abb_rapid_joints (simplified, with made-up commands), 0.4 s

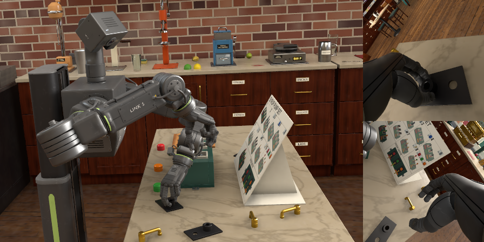R joints 67 96 -43 125 106 -71 1, 391 -332 1053, 0 1 -100, 85 52 0, 41, tips 13 12 105, 20 66 106, 5 66 105, -8 34 55, -18 32 50. L joints 73 1 -94 98 93 -56 -36, 290 -177 820, 0 -1 -100, 59 81 0, 19, tips 12 -22 105, 21 -55 106, 6 -54 105, -9 -34 51, -18 -33 46. Torso joints 648. Base. Camera 393 -1601 1448, -4 97 -25, 100 3 -5
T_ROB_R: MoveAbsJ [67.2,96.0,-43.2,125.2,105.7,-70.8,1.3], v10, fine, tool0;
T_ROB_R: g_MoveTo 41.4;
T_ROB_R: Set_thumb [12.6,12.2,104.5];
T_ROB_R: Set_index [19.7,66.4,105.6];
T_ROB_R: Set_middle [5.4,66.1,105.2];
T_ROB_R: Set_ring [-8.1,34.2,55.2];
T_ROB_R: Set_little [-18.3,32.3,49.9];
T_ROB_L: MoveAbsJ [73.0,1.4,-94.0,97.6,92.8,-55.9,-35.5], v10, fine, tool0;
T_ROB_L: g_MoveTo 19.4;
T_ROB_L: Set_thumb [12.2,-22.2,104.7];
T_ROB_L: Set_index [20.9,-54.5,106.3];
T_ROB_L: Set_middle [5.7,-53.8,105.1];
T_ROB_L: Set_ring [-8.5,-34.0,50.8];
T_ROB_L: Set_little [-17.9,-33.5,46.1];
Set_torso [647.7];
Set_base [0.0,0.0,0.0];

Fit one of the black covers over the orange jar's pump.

T_ROB_R: MoveAbsJ [67.2,96.0,-43.1,125.2,105.7,-70.9,1.3], v10, fine, tool0;
T_ROB_R: g_MoveTo 41.9;
T_ROB_R: Set_thumb [12.7,11.5,104.5];
T_ROB_R: Set_index [19.6,66.5,105.6];
T_ROB_R: Set_middle [5.5,66.1,105.2];
T_ROB_R: Set_ring [-8.1,34.2,55.3];
T_ROB_R: Set_little [-17.9,32.4,49.3];
T_ROB_L: MoveAbsJ [77.2,2.2,-91.3,100.5,95.5,-57.7,-31.9], v60, fine, tool0;
T_ROB_L: g_MoveTo 4.6;
T_ROB_L: Set_thumb [13.2,-35.1,101.7];
T_ROB_L: Set_index [19.0,-45.5,103.3];
T_ROB_L: Set_middle [4.7,-49.9,103.2];
T_ROB_L: Set_ring [-8.5,-35.1,48.3];
T_ROB_L: Set_little [-18.0,-34.7,43.1];
Set_base [0.1,-0.2,0.0];
